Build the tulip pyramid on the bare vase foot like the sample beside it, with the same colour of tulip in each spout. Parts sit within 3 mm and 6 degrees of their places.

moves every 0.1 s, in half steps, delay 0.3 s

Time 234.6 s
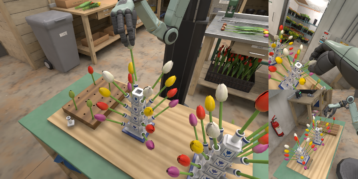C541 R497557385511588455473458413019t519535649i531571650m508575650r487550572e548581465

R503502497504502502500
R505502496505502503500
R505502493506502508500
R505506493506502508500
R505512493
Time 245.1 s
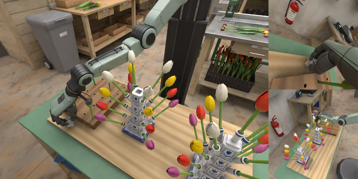C541 R419643360495599513412501453015t520539649i531572650m508573650r487548579e511568425

Rt500503499i499498499m500500499
Rt500509498i499497499m500499499r500500498
Rt500507498m500501499r500500496
Rm500499499
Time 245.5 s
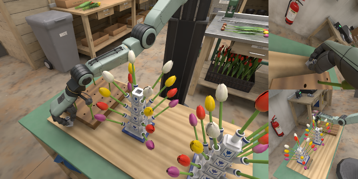C541 R419643359495599513412501453010t520540649i531568650m508569650r487548579e511567425

Rm500498499r500500496
hold
Rr500501497
hold
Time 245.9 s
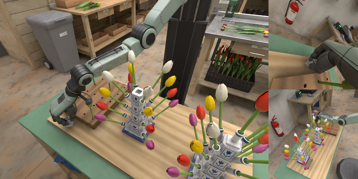C541 R419643360495599513412501453009t519542649i531568650m508570649r487548576e511568425

Rt501505499r500501498
R500492500e500490500
R500480500e500478500
R500466500e500466500
R500454500r500501499e501462502
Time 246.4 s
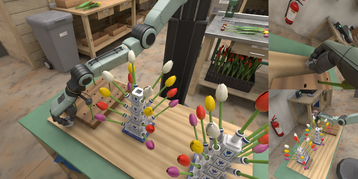C541 R419643360495599513412501453008t519542648i531568650m508570649r487550572e511568425

R502448499e501464502
R502454499t501506498m500497499e501464502
R500460500e500462500
R500462500e500462500
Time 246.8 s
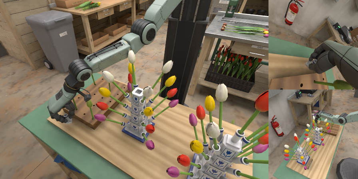C541 R419636359495599513412501453008t520542649i531568650m508570649r487550571e511561425

R500464500e500462500
R501464502e500462500
R501462502e500460500
R500460500e500458500
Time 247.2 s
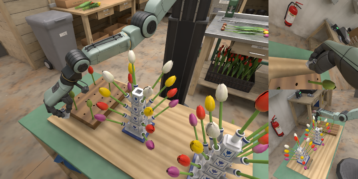C541 R419626359495599513412501453008t520542648i531568651m508570649r487551571e511553425

R500458500e500460500
R500460500e500460500
R500464500e499458498
R500472500e497456497
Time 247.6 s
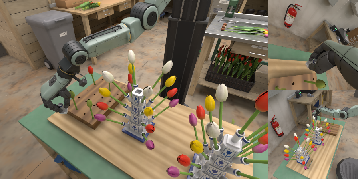C541 R419618359495599513412501453008t520542648i531568651m508570649r487551571e511544425

R500484500e499470498
hold
hold
Ri499495498r500500499
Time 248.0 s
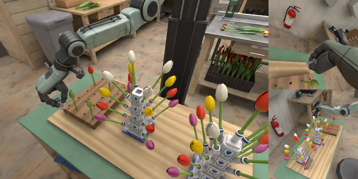C541 R419610359495599513412501453008t520542648i531568651m508570649r487551571e511535425

hold
hold
R500492500t501506499i499496499
R500484500
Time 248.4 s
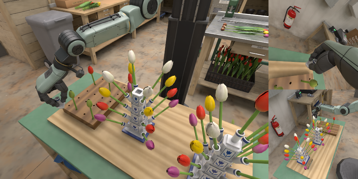C541 R419610359495599513412501453008t520542648i531568650m508570649r487551570e511534425

R508476501500498500500
R518470500502494499500
R533466502503494497500
R547458503503494497500
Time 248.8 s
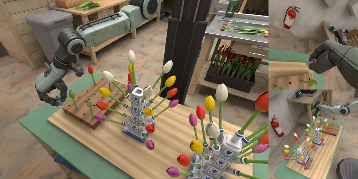C541 R419608359495599513412501453008t520541649i531568650m508569649r487551570e511534425

R556454505503494497500
R562448509503494497500
R569444511505494496500
R575442513505494496500
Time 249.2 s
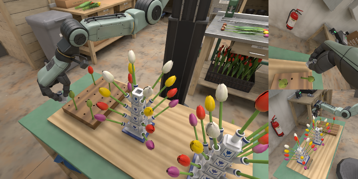C541 R426600360495599514414503449008t520542649i531568650m508569649r487551570e517542428

R580440515503492497500
R584440517502490499500
R585442518502488499500
R588446516499484498500
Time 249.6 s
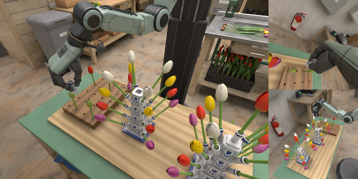C541 R441588362495599516417505445008t520542649i531568650m508569649r487551570e526551432

R591450513499482498500
R596460506499478498500
R599470501499474498500
R600486490497472500500
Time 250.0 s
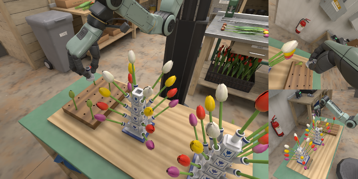C541 R460576366493599514422503437008t520542649i531568650m508569649r487551570e535558437

R599502478497470500500
R594520467499466498500
R587534457500466497500
R570542456502472499500
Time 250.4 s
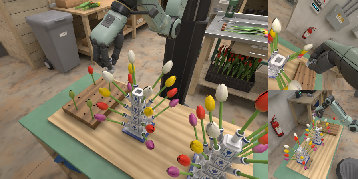C541 R481569366489599510436501424008t520542649i531568650m508569649r487551570e544563441

R551540458502476499500
R531530472500482497500
R514516486499490498500
R505506496499496498500
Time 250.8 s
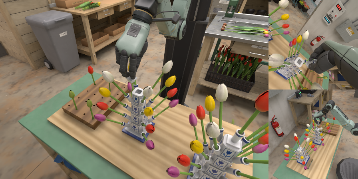C541 R499575358487599508455501410008t520542649i531568650m508569649r487551570e552566444

R502502499499498498500
hold
hold
hold
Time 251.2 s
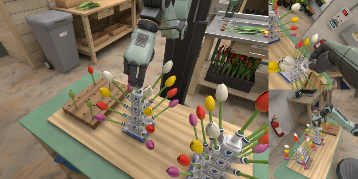C541 R504580354487599507464502407008t520542649i531568650m508569649r487551570e554567444

R500500500
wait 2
R501502502499496498500
R501504502497494497500
R500504503496490495500
R499504506495486494500
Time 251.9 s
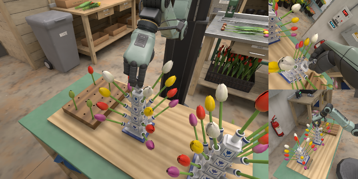C541 R504580354488599506464502407008t520542649i531568650m508569649r487551570e554567444

R499504506494486492500
R501504504495488494500
R500508503499492496500
R501512502
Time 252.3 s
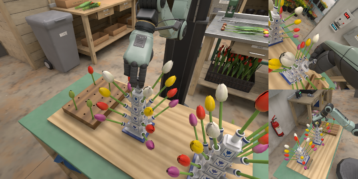C541 R504581354491600503472500404008t520542649i531568650m508569649r487551570e553567446

R500514500
R500514500
R500512500
R500510500
